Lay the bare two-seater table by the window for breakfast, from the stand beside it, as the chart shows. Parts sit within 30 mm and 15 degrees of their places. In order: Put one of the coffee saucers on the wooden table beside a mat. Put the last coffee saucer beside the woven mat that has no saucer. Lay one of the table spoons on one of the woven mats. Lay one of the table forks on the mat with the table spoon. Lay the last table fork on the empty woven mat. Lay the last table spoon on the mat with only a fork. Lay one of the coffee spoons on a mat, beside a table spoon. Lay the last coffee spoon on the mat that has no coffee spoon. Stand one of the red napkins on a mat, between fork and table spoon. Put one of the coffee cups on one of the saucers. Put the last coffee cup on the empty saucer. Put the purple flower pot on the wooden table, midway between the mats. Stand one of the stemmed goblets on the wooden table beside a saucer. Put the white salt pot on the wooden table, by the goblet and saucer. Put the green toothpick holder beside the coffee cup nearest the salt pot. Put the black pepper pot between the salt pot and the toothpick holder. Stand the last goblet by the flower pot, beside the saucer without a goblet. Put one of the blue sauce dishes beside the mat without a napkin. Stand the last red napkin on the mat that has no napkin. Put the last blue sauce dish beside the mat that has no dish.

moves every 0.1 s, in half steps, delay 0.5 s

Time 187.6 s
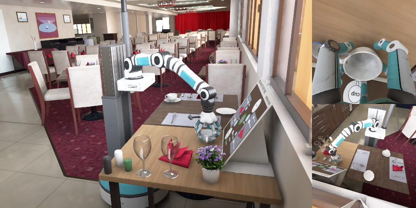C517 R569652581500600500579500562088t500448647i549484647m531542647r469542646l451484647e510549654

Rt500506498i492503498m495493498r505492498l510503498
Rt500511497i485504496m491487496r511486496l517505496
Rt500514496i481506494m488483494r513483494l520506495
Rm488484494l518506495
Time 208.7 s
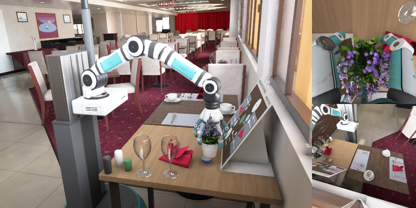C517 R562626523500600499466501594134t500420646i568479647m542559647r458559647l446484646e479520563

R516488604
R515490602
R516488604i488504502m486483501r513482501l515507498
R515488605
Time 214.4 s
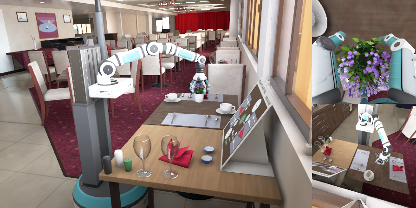C517 R584626741500600500466500594134t500421646i568482647m541560646r458560646l446486646e491536709

Rt498513502
Rt498513502
R496508499t498513502
R496526499t498513502
R496540499t498513502
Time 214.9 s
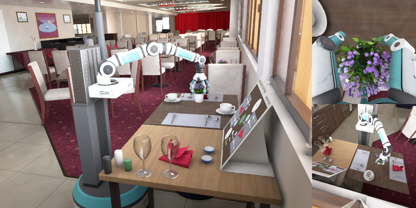C517 R584627741500600500466500594134t500421646i568482647m541561646r458560646l446486646e491536709

R496544499t498512502r515483501
R497536497t498512502
R497526497t498512502
R498512499t498512502m483484501
R497502500t498512502
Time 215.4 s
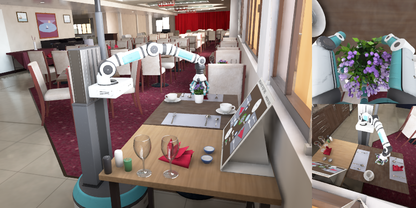C517 R584631741500600500466500594134t500421646i568482647m541561646r458560646l446486646e492539709

Rt498512502
Rt498512502
R497496497t498512502
Rt498512502
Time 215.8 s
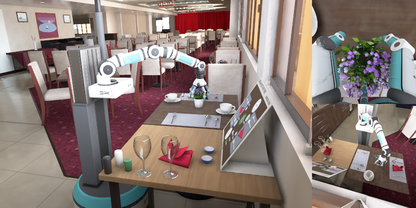C517 R584639741500600500466500594134t500421646i568482647m541561646r458560646l446486646e493542710

Rt498512502
R497496495t498512502
Rt498512502
Rt498512502
Rt498512502
Rt498512502r516483501
Rt499508501i495503501m489489501r510489501l511504499
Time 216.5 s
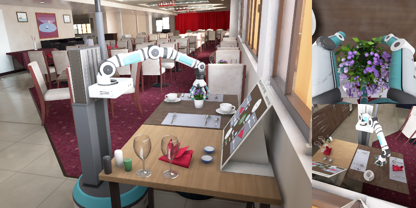C517 R584639741500600500466500594134t500421646i568482647m541561646r458560646l446486646e493542710

Rt500502500i499501500m497497500r502497500l503501500
Rt500499500i501500500m500500501r499500500l500500501
Rl499500500
Rt500499501m500500501r500500501
Ri500500501l500500499
Rt500497500i503499501m501502500r499502501l498499500
Rt500496499i507496500m504504500r496505500l491496500
Rt500494500i511493500m508508500r493508500l483492500
Rt500494500i511493499m508508500r493508500l477489499
Rt500496501i509495499r495506500l479491499
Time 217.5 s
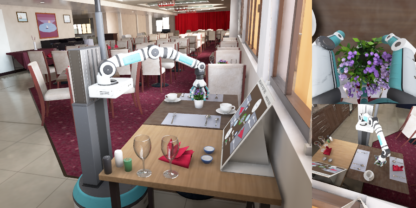C517 R584639741500600500466500594141t500418646i571481647m543563647r456562646l443485646e493542710

Rl486495500
Rm501500500l494498500
hold
hold
Ri499500500
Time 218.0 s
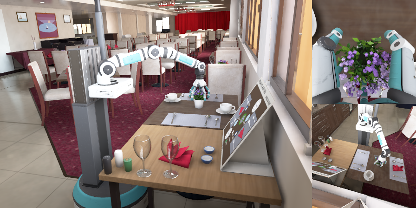C517 R584639741500600500466500594158t500411646i583474647m552572646r449571647l424476646e493542709

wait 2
R496476499t500502500i497501500m498498500r501498500l503501500
R495450496t500506500i494502500m496495500r503495500l507502500
R493424486t500509500i492502500m495493500r505493500l509503500
R486410473500502500500t500510500i491503500m494492500r506492500l510503500
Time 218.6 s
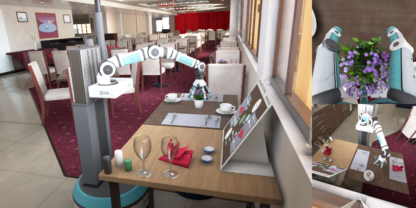C517 R584639741500600500466500594158t500410647i585473646m553573647r447573647l414472646e493542709

R479408457500504500500t500509500i490503500m494492500r506491500l510503500
R470416442500504500500t500507500i489503500m494491500r506491500l510503500
R463430426501506498500t500506500i489503500m494491500r506491500l510503500
R458442412501508498500t500505500i495501500m494492500r506492500l505502500
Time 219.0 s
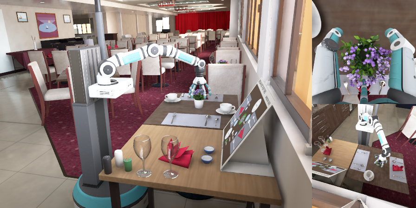C517 R584630740500600500466500594152t500416647i579474647m549568647r451568647l421474647e491535709

R455454406498508499500t500506500i495502500m497496500r502497500l505502500
R453464402498508499500t500507500m498497500r502497500l504501500
R452472401501508498500t500499500i494502500m497496500r503496500l506502500
R451478398501508498500t500507500i483506499m490486499r511486499l517505499
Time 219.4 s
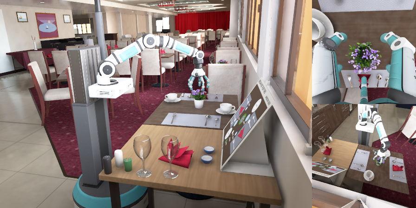C517 R579614730501600500468500595131t500426647i568478647m543559647r457559647l431478647e486522704

R451484398498508499500t500499500i499500500m500500499r500499500l501500500
R451488398498508499500t500503499m502503500r498503500l496499500
R451492398498508499500
R451492398498508499500i504499500l496499500
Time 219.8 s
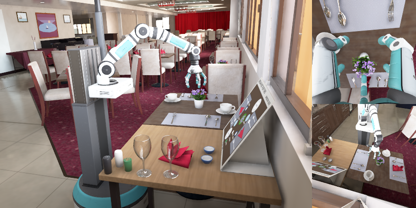C517 R570605710503600500474500597117t500433647i563480647m538553647r461553647l438480646e476505694

R451492398498508499500
R451492398498508499500
R451492398497508497500
R451494398497508497500
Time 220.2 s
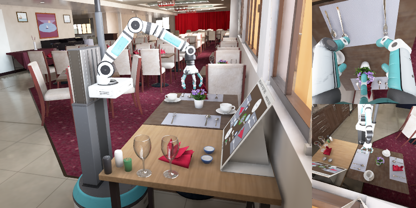C517 R558602685505600501481500598111t500435647i559480647m537551647r463551647l440481647e464493683

R451494398498508499500
R451492398498508499500
R451492398496508499500
R451492398496508499500
